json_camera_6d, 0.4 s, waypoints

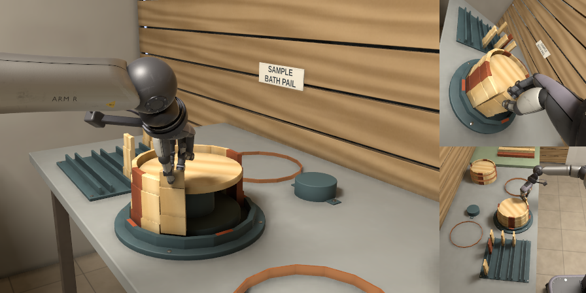R -76 44 726, 0 91 41, 25 -40 88, 4, tips 12 31 104, 20 47 106, 5 48 105, -8 36 47. Base. Camera 380, 0 -96 -29
{"arm": {"position": [-0.076, 0.044, 0.726], "rotation": [-0.967, -0.105, 0.231, 0.254, -0.396, 0.882], "gripper": 0.004, "thumb": [0.012, 0.031, 0.104], "index": [0.020, 0.047, 0.106], "middle": [0.005, 0.048, 0.105], "ring": [-0.008, 0.036, 0.047]}, "base": [0.000, 0.000, 0.000]}

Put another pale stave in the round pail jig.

{"arm": {"position": [-0.077, 0.051, 0.733], "rotation": [-0.965, -0.101, 0.243, 0.263, -0.349, 0.899], "gripper": 0.000, "thumb": [0.014, 0.043, 0.100], "index": [0.018, 0.039, 0.103], "middle": [0.004, 0.042, 0.102], "ring": [-0.008, 0.035, 0.047]}, "base": [0.000, 0.000, -0.001]}
